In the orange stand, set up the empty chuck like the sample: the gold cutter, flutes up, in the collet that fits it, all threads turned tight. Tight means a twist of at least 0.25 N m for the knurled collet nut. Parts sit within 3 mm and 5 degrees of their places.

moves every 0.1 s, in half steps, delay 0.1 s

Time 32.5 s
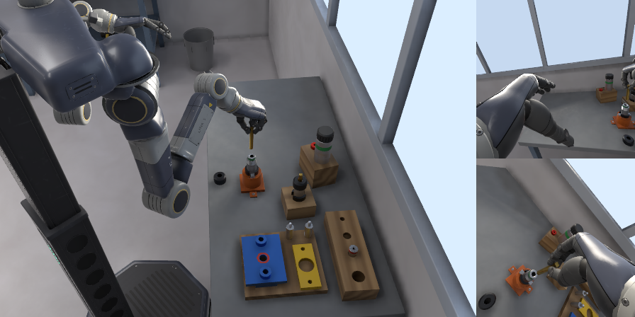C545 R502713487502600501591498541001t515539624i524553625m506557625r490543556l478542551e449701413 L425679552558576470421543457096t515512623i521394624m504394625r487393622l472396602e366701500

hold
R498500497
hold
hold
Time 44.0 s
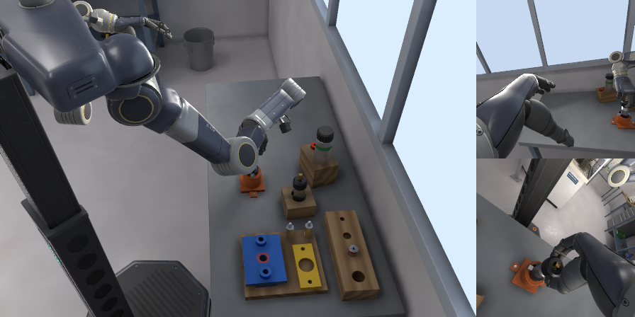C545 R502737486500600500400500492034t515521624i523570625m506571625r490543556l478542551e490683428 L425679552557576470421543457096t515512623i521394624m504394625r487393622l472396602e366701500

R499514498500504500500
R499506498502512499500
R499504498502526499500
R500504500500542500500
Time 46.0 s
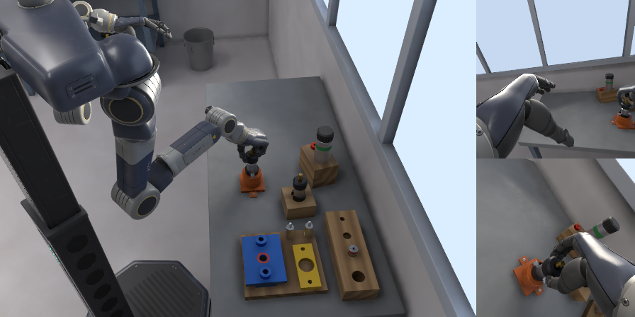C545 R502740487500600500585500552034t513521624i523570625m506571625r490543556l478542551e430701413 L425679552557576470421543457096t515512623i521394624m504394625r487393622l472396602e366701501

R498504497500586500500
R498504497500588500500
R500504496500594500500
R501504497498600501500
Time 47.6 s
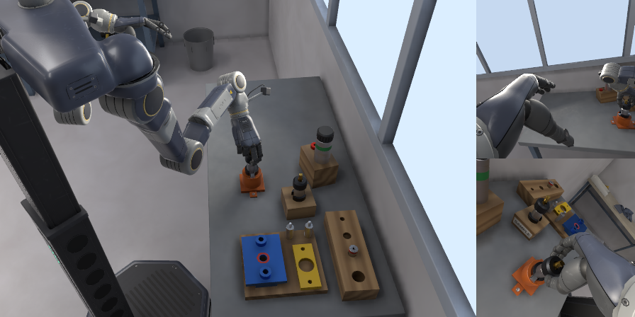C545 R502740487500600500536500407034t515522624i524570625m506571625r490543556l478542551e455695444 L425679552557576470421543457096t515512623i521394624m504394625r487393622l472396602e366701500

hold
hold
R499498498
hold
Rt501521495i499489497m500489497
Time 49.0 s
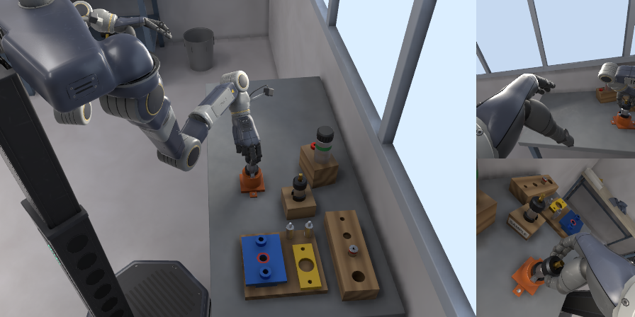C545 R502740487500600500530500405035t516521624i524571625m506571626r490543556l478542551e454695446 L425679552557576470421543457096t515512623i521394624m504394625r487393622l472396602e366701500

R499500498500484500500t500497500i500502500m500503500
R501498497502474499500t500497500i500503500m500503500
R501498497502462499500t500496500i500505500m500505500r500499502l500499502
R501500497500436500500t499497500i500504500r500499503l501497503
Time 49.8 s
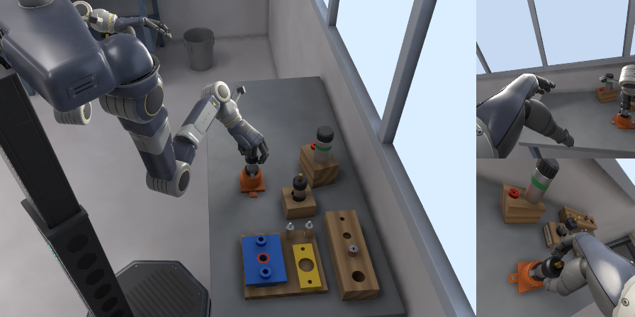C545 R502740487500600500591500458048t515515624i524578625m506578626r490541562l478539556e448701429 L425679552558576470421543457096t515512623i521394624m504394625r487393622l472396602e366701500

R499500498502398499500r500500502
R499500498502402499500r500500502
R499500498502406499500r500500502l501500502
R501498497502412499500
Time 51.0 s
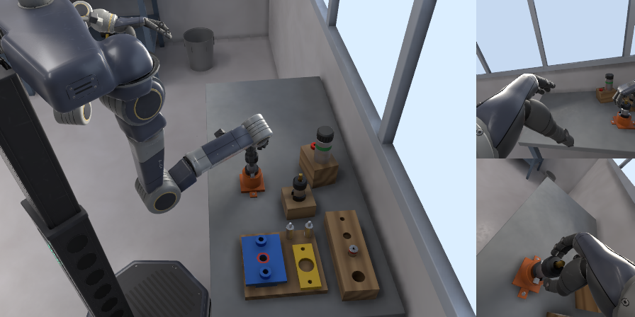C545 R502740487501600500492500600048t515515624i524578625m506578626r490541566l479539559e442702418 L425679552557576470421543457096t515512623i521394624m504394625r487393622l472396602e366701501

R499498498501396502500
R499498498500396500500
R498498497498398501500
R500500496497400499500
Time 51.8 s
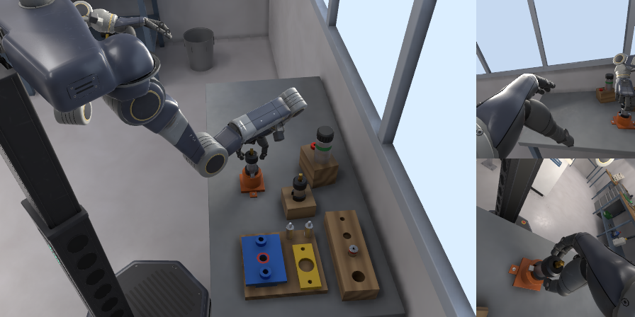C545 R502740487500600501400500508048t515515624i524578625m506578626r490541566l479539559e471692439 L425679552557576470421543457096t515512623i521394624m504394625r487393622l472396602e366701500

R498500497500474500500
hold
R499500498500500500500
hold
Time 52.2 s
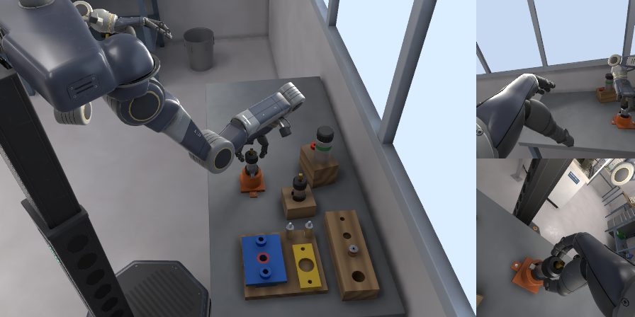C545 R502740486500600501400500491048t515515624i524578625m506578626r490541566l479539559e476690440 L425679552557576470421543457096t515512623i521394624m504394625r487393622l472396602e366701500

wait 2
R499498498500502500500t500503500i500497500m500497500
R499498498500504500500t500511500i500489500m500488500
R499498498500510500500t500512500i500488500m500488500
R499500498500514500500t500504500i499499500m500498499
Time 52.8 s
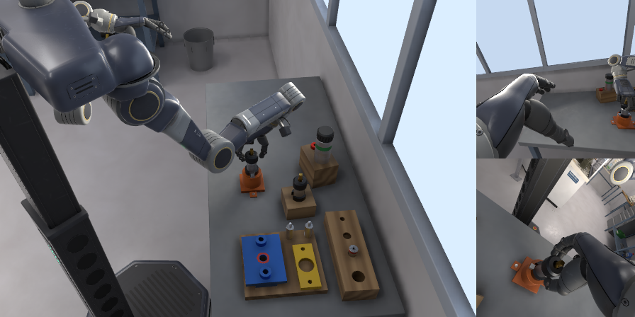C545 R502740487500600500400500492040t515519624i524574625m506574626r490541566l479539559e476690440 L425679552557576470421543457096t515512623i521394624m504394625r487393622l472396602e366701500

R499500498500524500500t502518495i498493498m499492496r500500498l500500499
R501500497500536500500t504534488i497484495m499485493r500500497l500500497
R499500498500552500500t506541482i498479493m499481491
R498498497500568500500t505536485i498481494m500483493r500500497l501501497
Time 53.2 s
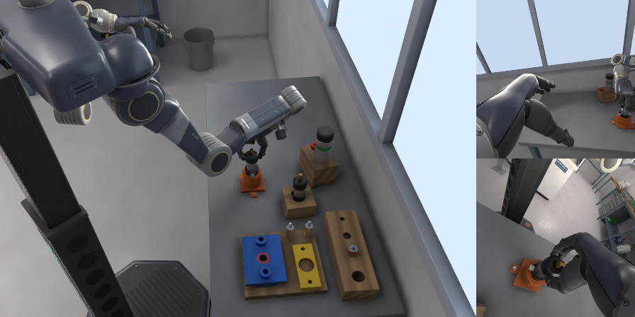C545 R502740487500600500401500510034t514523624i524572625m506571625r490541564l479539558e474692438 L425679552557576470421543457096t515512623i521394624m504394625r487393622l472396602e366701500

R496498497502586499500t504532489i498481495m500483495r500500497
R496498497500598500500t505532489l501501498
R497498499500604500500t506537486i497479494m499481493r500500497l500500498
R499500498500606500500t507540484i497479494m499480492l500500498
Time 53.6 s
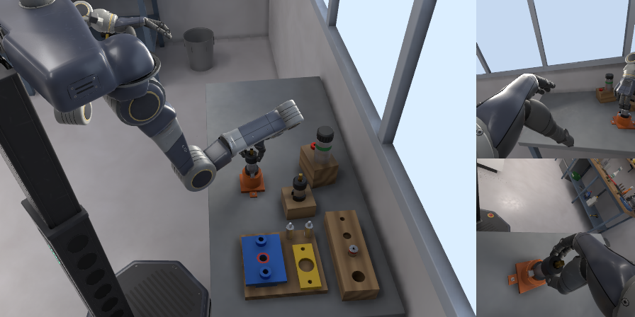C545 R502740487500600500425500567033t513523624i525571625m507571625r490541561l479540555e462698431 L425679552557576470421543457096t515512623i521394624m504394625r487393622l472396602e366701500

R497500499500606500500t507540483r500501497l500500498
R497500499500604500500t507539485l500501498
R497500499500602500500t506538485i497480494m499482493
R497500499499598498500t506536486r499501499
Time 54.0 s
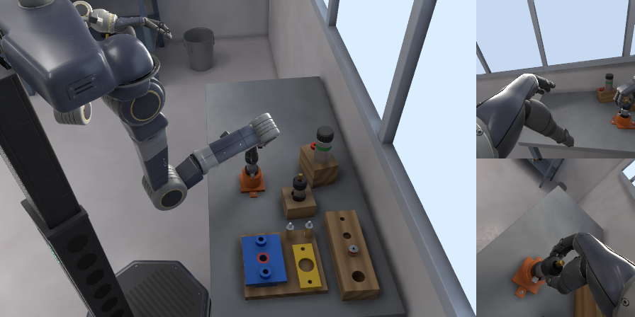C545 R502740486499600500496500600033t514523624i525571625m507570625r491541557l479540552e444702419 L425679552557576470421543457096t515512623i521394624m504394625r487393622l472396602e366701500

R497500499501590497500i497481495m499483494r499501499l500501499
R497500499501584497500t506535487
R497500499500582500500r500501499
R498500501500582500500
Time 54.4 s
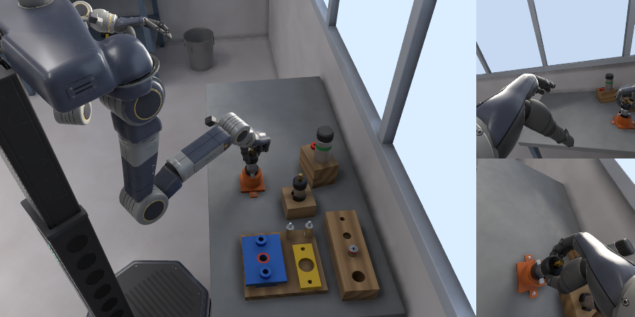C545 R502740486500600500561500579033t514523624i525571626m507570625r490542556l478542551e435701409 L425679552557576470421543457096t515512623i521394624m504394625r487393622l472396602e366701501

R498500501500582500500t506534488i497482495m499484494
R498500501500586500500
R498500501498594501500t506533488
R501500502498602501500
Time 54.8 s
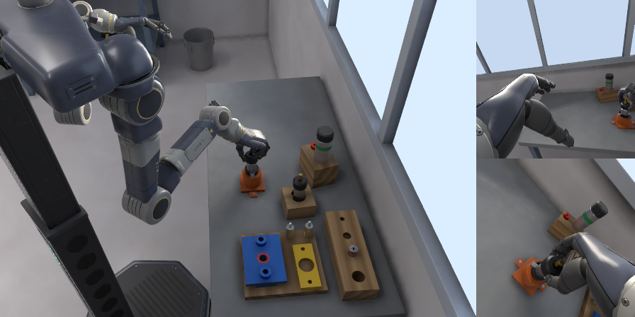C545 R502740486500600501596500528033t514523624i524571626m506570625r490543556l478542551e438701410 L425679552557576470421543457096t515512623i521394624m504394625r487393622l472396602e366701501

R501500502497606499500
R500500500497606499500
R500500500498606501500t506535487
R500500500498594501500
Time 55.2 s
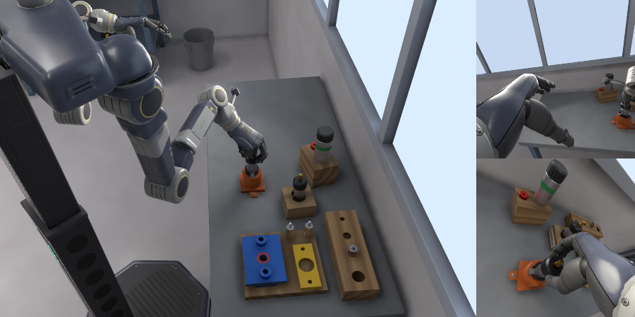C545 R502740486501600501588500452033t514522624i524571626m506570625r490543556l478542551e449701426 L425679552558576470421543457096t515512623i521394624m504394625r487393622l472396602e366701501

R502498499498570501500
R502498499499554503500
R502498499499550503500e505482550
R502498499500544500500e487482551
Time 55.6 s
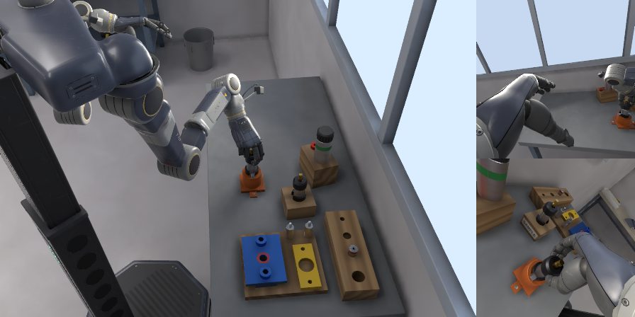C545 R502740487501600501547500412033t514523624i524571626m506570625r490543556l478542551e455697440 L425679552558576470421543457096t515512623i521394624m504394625r487393622l472396602e366701501

R499500498500524500500
hold
hold
Rt506532489i498483495m500486495
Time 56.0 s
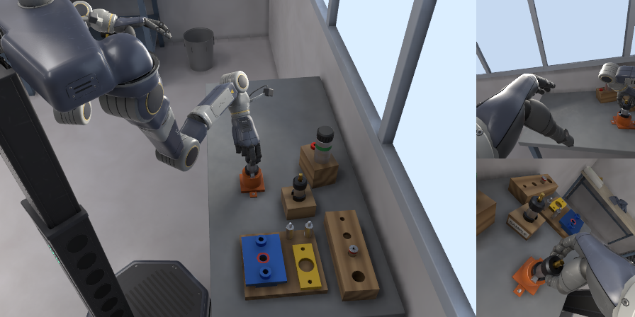C545 R502740487501600501529500404033t514523624i524571626m506570625r490543556l478542551e453695446 L425679552558576470421543457096t515512623i521394624m504394625r487393622l472396602e366701500

R502500499499496503500t503515497i499492498m500493498
R502498499499488503500t500499500i500501500m500501500
R502498499500482500500t500499500i500502500m500502500
R500500500500474500500t500498500i500503500m500503500
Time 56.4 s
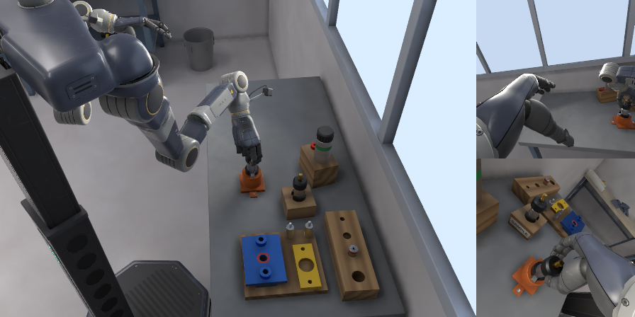C545 R502740486500600500534500406036t514521624i524572626m506571625r490543556l478542551e453695446 L425679552558576470421543457096t515512623i521394624m504394625r487393622l472396602e366701500

R499500498500462500500t500497500i500504500m500503500
R499500498500436500500t500493500i500506500m500506500r500499502l500499501
R499500498500410500500t500495500i500503500m500506500r500498506l501498505
R498498497500398500500t501498500m500502500r500499505l500499504
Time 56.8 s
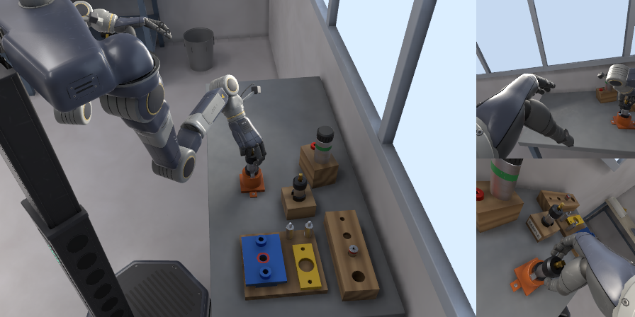C545 R502741487500600500567500426047t514516624i524578626m506577625r490542557l478541551e451698439 L425679552557576470421543457096t515512623i521394624m504394625r487393622l472396602e366701500

R498498497500398500500r500499503l501498504
R498500497502398499500r500500502l501498503
R499500498502398499500t500501500r500500502l501499503
R499500498502402499500r500500502
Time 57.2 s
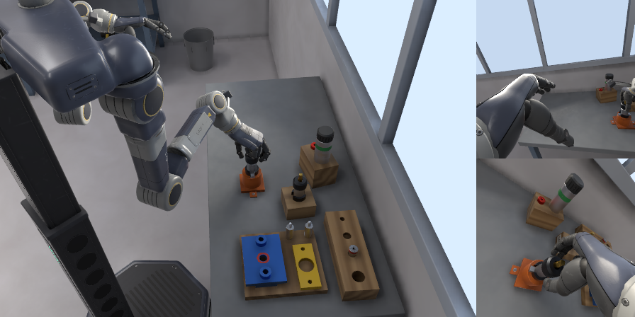C545 R502740487499600500600501495048t515515624i524578626m506578625r490541562l479538557e444702419 L425679552558576470421543457096t515512623i521394624m504394625r487393622l472396602e366701500

R501500497502406499500r500500502
R501500497502412499500r500500502l500500501
R501500497502418499500r500500502l500500501
R501500497502422499500l500500501
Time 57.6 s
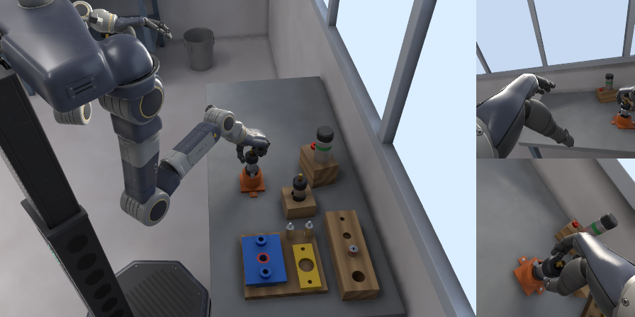C545 R502740487500600500580500560047t515516624i524578626m506578625r490541565l479539559e436701408 L425679552558576470421543457096t515512623i521394624m504394625r487393622l472396602e366701501

R501500497502420499500r500499501
R501500497500418500500
R501498497500412500500
R500498500500404500500
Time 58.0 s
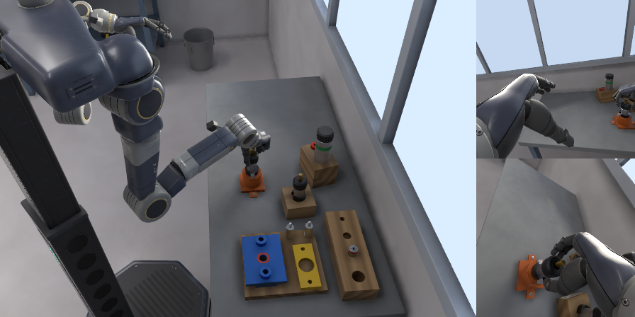C545 R502741486500600500531500595047t515516624i524578626m506578625r490540566l479539559e437701412 L425679552557576470421543457096t515512623i521394624m504394625r487393622l472396602e366701501

R500498500500398500500
R499500498500396500500
R499500498500396500500
R499498498500396500500
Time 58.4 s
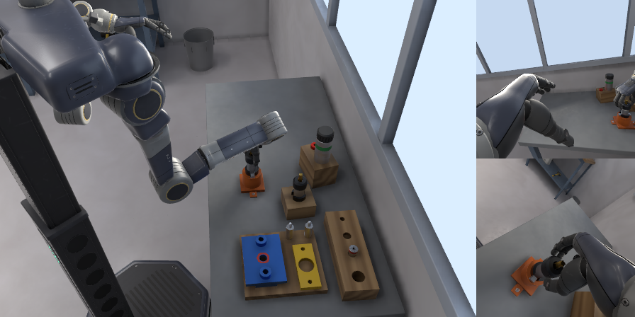C545 R502741487501600500456500590047t515516624i524578626m506578625r490540566l479539559e450701426 L425679552557576470421543457096t515512623i521394624m504394625r487393622l472396602e366701500

R498498497498396501500e574470559
R498498497498398501500
R499498498500412500500
R501498497500430500500
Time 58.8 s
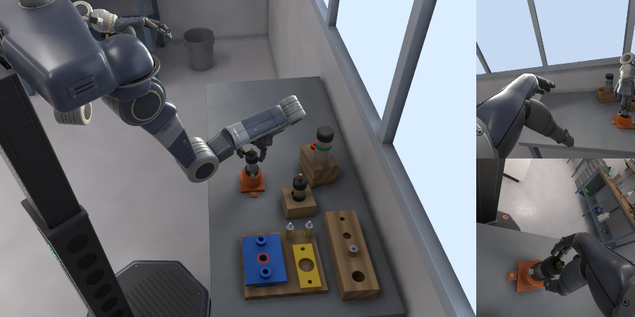C545 R502740487500600501406500534047t515516624i524578626m506578625r490540566l479539559e466695438 L425679552557576470421543457096t515512623i521394624m504394625r487393622l472396602e366701500

R499498498499440498500
R499498498499448498500e539480501
R498500497500470500500
hold
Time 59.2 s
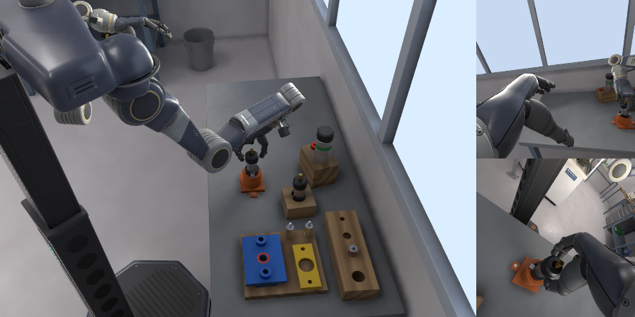C545 R502740487501600500400501492047t515516624i524578626m506578625r490540566l479539559e474690441 L425679552558576470421543457096t515512623i521394624m504394625r487393622l472396602e366701500

hold
Rt500501500i499499500m500499500
R497498499500502500500t500509500i499490500m500491500
R499498498500506500500t500512500i500488500m500488500
R499500498500510500500t500504499i500498499m500498499
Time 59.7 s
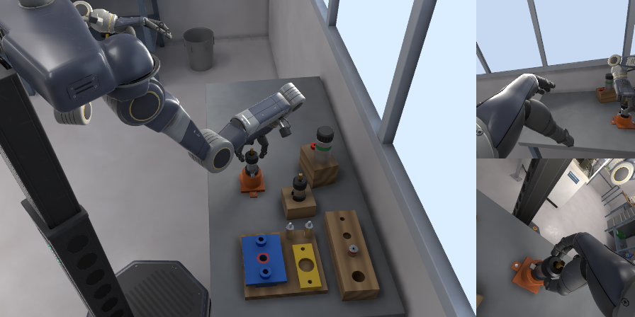C545 R502740487500600500400500492042t515518624i523575626m506575626r490540566l479539559e475690440 L425679552557576470421543457096t515512623i521394624m504394625r487393622l472396602e366701500

R499500498500514500500t502517496i499494498m500494497r500500498l500501499
R499500498500522500500t504533489i498486496m499486494r500500497l501500497
R499498498500534500500t505542483i498480494m499480492r500500497l501500497
R499498498500552500500r500500497l501500497
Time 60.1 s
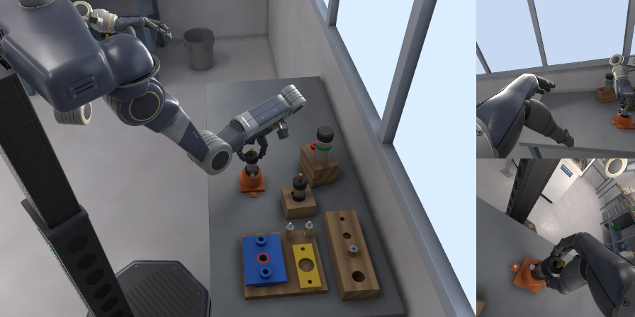C545 R502741487500600500400500503034t515522624i524572625m506572625r490540564l479539558e474691439 L425679552557576470421543457096t515512623i521394624m504394625r487393622l472396602e366701500

R497498499500568500500t506542482i497477493m500478491r500500497
R497498499500586500500r500500497l500500498
R497500499502598499500i496477493r500500497l500500498
R497500499502604499500m500479492l500501498
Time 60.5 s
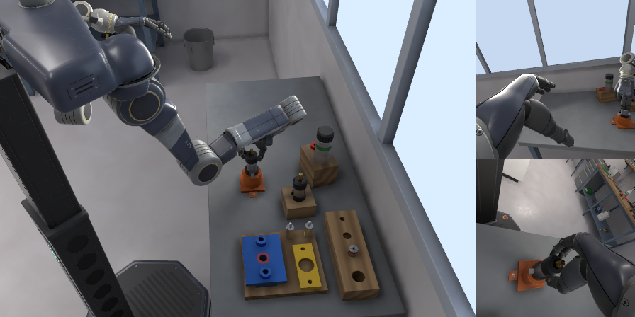C545 R502741487500600500414500551032t514523624i525571625m506571625r490540561l479539555e466696434 L425679552557576470421543457096t515512623i521394624m504394625r487393622l472396602e366701500

R497500499500606500500t506537485i496480494m500482493r500501497l500501498
R497500499500606500500t506540483i497479493m500481492l500501498
R497500499500604500500t506539484i497480494m499481493
R498500501500600500500r499501499l500501499
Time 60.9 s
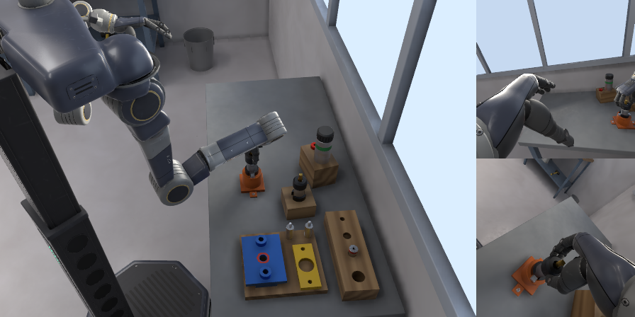C545 R502741486500600500477500597033t514523624i524571625m506571625r491541557l479540552e448701422 L425679552557576470421543457096t515512623i521394624m504394625r487393622l472396602e366701500

R498500501500594500500t506538485m500482493
R498500501502588499500
R498500501502584499500t506537485r500502499l500501500
R498500501500582500500
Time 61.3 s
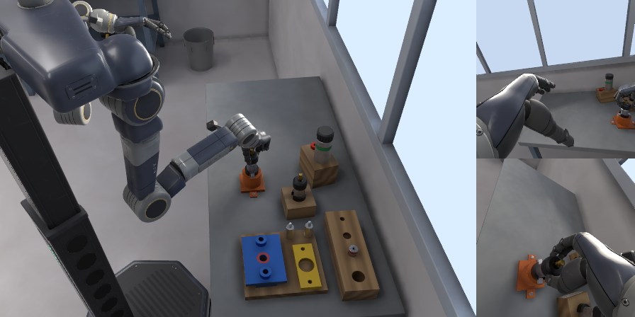C545 R502741486500600500547500588033t514523624i524571625m506571625r490541557l478541551e436701411 L425679552558576470421543457096t515512623i521394624m504394625r487393622l472396602e366701501

R498500501500582500500
R498500501500582500500t506537486m499483494
R498500501500586500500
R500500500498594501500
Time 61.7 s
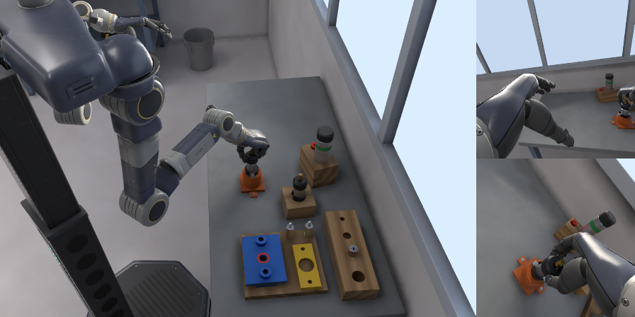C545 R502741486499600501589500545033t514523624i525571625m506571625r490543556l478542551e436701408 L425679552557576470421543457096t515512623i521394624m504394625r487393622l472396602e366701501

R501500502497600499500
R501500502497604499500
R502500499498608501500
R502500499498608501500
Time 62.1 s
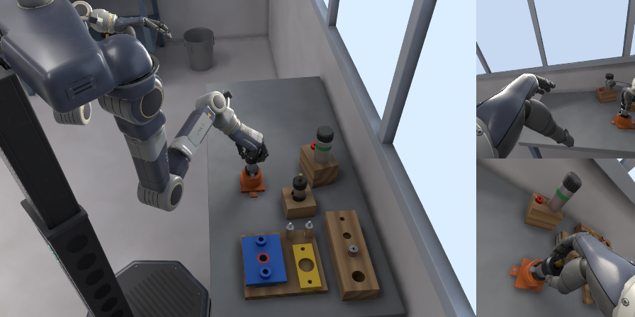C545 R502741486500600501596500473033t514523624i524571625m505571625r490543556l478542551e446702421 L425679552558576470421543457096t515512623i521394624m504394625r487393622l472396602e366701501

R502500499498596501500
R502498499497572502500
R501498497497556502500
R501498497498550501500
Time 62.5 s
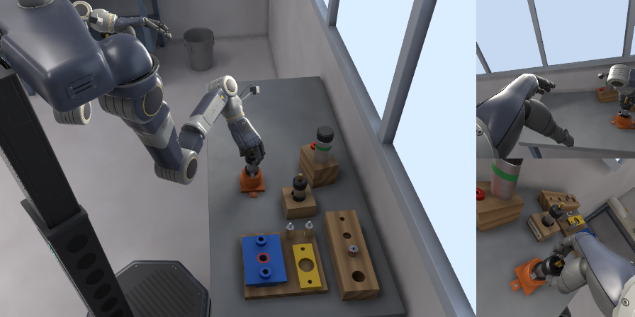C545 R502741487501600501557500418033t513523624i524571625m505571625r490543556l478542551e454698438 L425679552558576470421543457096t515512623i521394624m504394625r487393622l472396602e366701501

R501498497501546502500e496482546
R501498497501528502500
R499500498498510501500
hold
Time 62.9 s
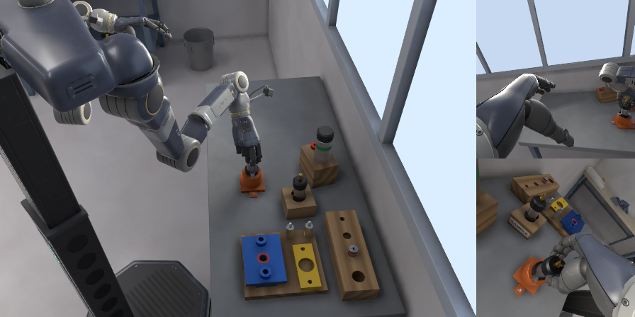C545 R502741487500600501529501404033t514523624i524571625m505571625r490543556l478542551e454695446 L425679552558576470421543457096t515512623i521394624m504394625r487393622l472396602e366701500

Rt508536486
Rt506528491i497485496m501487495
R501498497499498503500t502510498i499495499m500495499
R501498497499494503500t499499500i500501500m500501500
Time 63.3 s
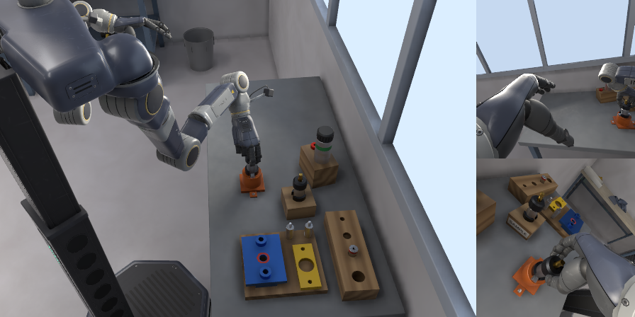C545 R502741487501600501528500404033t514523624i524571625m505571625r490543556l478542551e454695446 L425679552558576470421543457096t515512623i521394624m504394625r487393622l472396602e366701500

R501500497500488500500t499498500i500502500m500502500
R501500497500482500500t499498500i500503500m500503500
R499498498498474501500t500497500i500504500m500504500
R499498498500464500500t501493500i500505500m500506500r500498504l501498503
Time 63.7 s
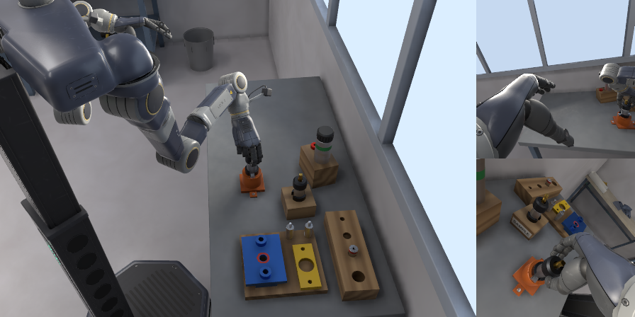C545 R502741487500600501536501407039t514520624i524573625m505574625r490543556l478542551e453695445 L425679552557576470421543457096t515512623i521394624m504394625r487393622l472396602e366701500

R498500497500436500500t501495500i500503500m501504500r500499504l500499503
R500500496500410500500t501498500m501501500r500498507l500499504
R498500497500400500500l500499502
R498498497502398499500r500500503l500500502
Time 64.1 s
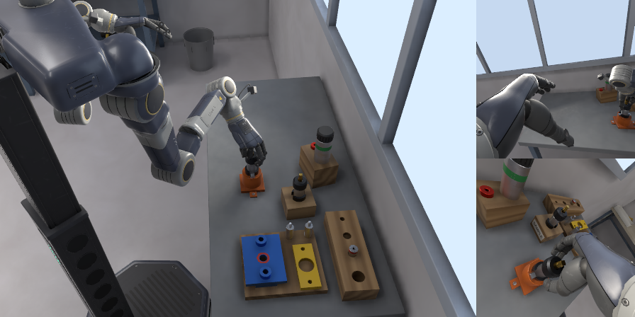C545 R502741487500600500574500433049t514514624i524578625m506579625r490541560l478541554e450699433 L425679552557576470421543457096t515512623i521394624m504394625r487393622l472396602e366701500

R499500498502398499500t500501500r500500502l501498503
R499500498500398500500r500500502
R499500498502402499500l501499503
R499500498502406499500r500500501
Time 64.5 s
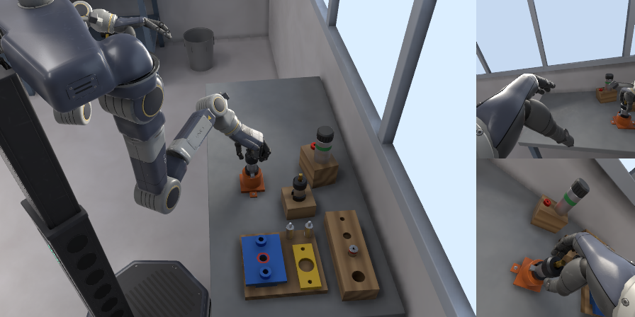C545 R502741487499600500600501505047t515515624i524578625m506578625r490540565l479539558e442702415 L425679552558576470421543457096t515512623i521394624m504394625r487393622l472396602e366701500

R501498497502412499500r500500501
R501498497502418499500
R501500497502422499500
R502500499502420499500
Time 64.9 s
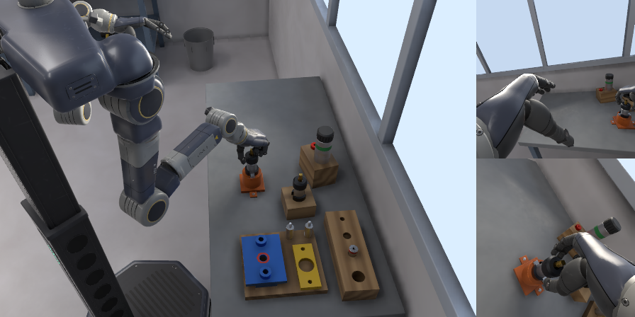C545 R502741486500600500575501566047t515516624i524578625m506578625r490540566l479539559e435701408 L425679552558576470421543457096t515512623i521394624m504394625r487393622l472396602e366701500

R502500499502418499500
R501500497500412500500
R499500498500402500500
R500498500500398500500
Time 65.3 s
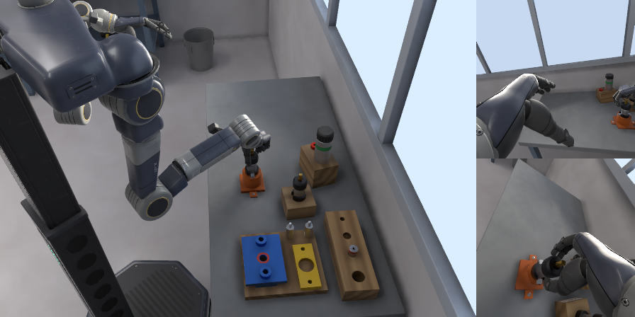C545 R502741486500600500522500598047t515516624i524578625m506578625r490540566l479539559e439702414 L425679552557576470421543457096t515512623i521394624m504394625r487393622l472396602e366701500

R499498498500396500500
R499498498500396500500
R499498498498396501500
R498498497498398501500e576470558
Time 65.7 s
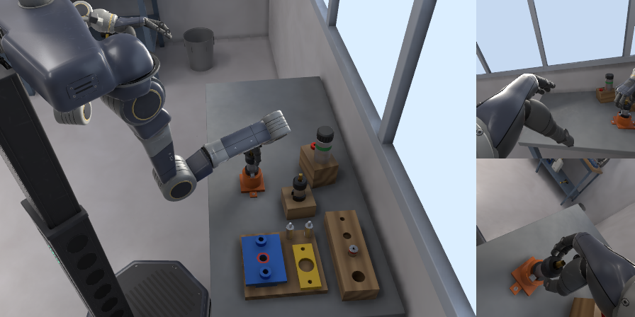C545 R502741487501600501447500585047t515516624i524578625m506578625r490540566l479539559e454700428 L425679552557576470421543457096t515512623i521394624m504394625r487393622l472396602e366701500

R498498497498398501500
R499498498500410500500
R501498497499430498500
R498500497499440498500
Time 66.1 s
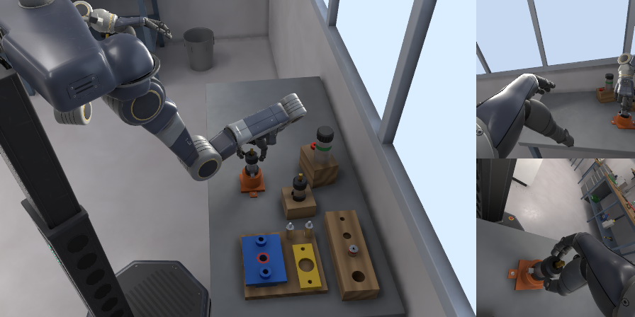C545 R502741487500600501404500527047t515516624i524578625m506578625r490540566l479539559e469693439 L425679552557576470421543457096t515512623i521394624m504394625r487393622l472396602e366701500

R498500497500448500500e536482507
R499498498500470500500
hold
hold
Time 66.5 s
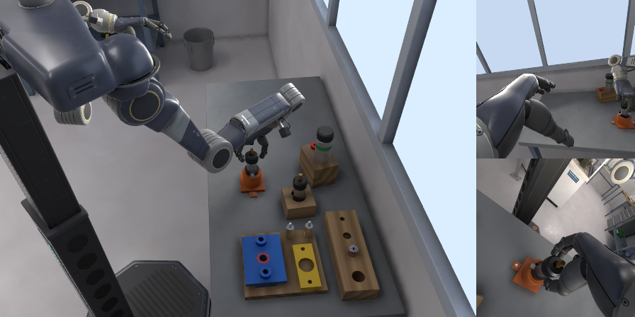C545 R502741487500600501400500491047t515516624i524578625m506578625r490540566l479539559e475690441 L425679552558576470421543457096t515512623i521394624m504394625r487393622l472396602e366701500

Rt500501500i500499500m500499500
R499500498500504500500t500509500i500491500m500491500
R499500498500506500500t500512500i500488500m500488500
R499500498500508500500t500502500i500498500m500499500
R499498498500514500500t501511498i499496499m500497498r500500499l500500499
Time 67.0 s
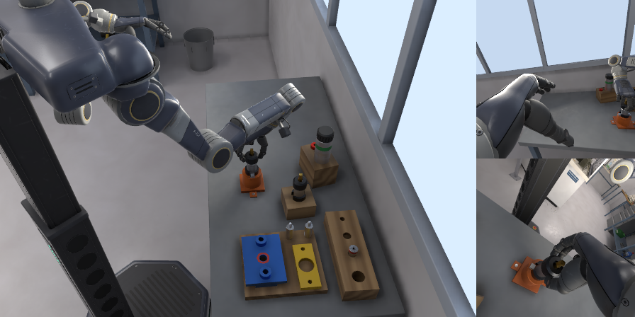C545 R502741487500600500400500493036t515521625i524572626m506572626r490540566l479539560e475690440 L425679552557576470421543457096t515512623i521394624m504394625r487393622l472396602e366701500

R499500498500524500500t503528491i498488496m500489495r500500497l500500498
R499500498500534500500t505542483i497479494m500481492l501500497
R498498497500550500500t506540483i497480494r500500497
R498498497500568500500t506542482i497476493m499478492r500500497l501501497
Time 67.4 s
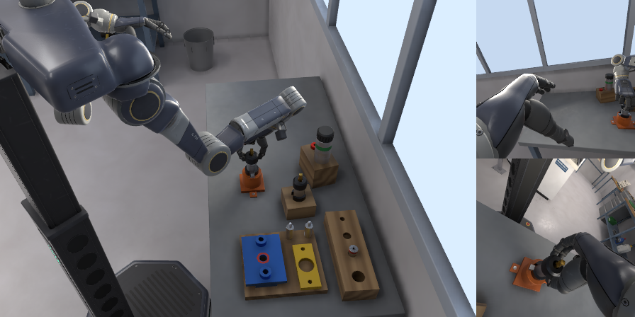C545 R502741487500600500401500510033t514524624i524572625m506571624r490540564l479539558e473692439 L425679552557576470421543457096t515512623i521394624m504394625r487393622l472396602e366701500

R496498497500586500500r500500497
R496498497500600500500r500500497l500500498
R497500499502604499500t507541482i497477493m500480492r500500497l500500498
R497500499502606499500t507539484i497479494m500482493l500500498
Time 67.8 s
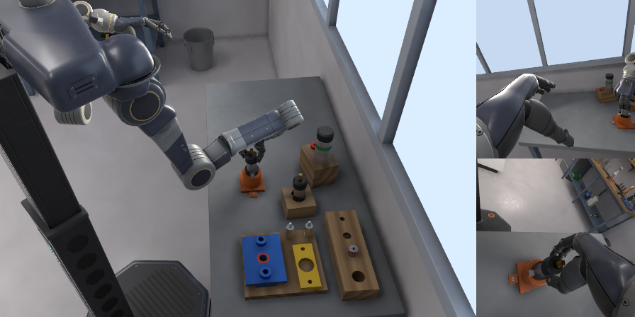C545 R502741487500600500426500567032t513523624i524571625m505570625r490540560l479540554e461698432 L425679552557576470421543457096t515512623i521394624m504394625r487393622l472396602e366701500

R497500499500606500500t506536486i497481495m500483494r500501497l500501498
R497500499500604500500t506534487i497482495m499484494
R497500499500600500500t506533488i498483495m500485494l500501499
R497500499502594499500t505531489m500486495r499501499l500501499
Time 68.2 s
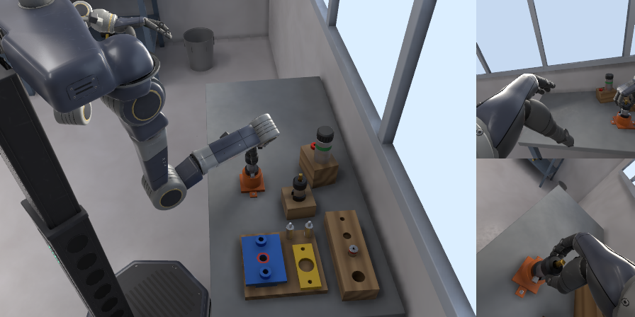C545 R502741486500600500496500600033t514523624i524571625m506570625r490541557l479540552e444702419 L425679552557576470421543457096t515512623i521394624m504394625r487393622l472396602e366701501

R498500501502588499500
R497500502500584500500r499502499
R497500502499582498500t505533488m499485494l500501500
R497500502499582498500t505535487i497482495m499484494
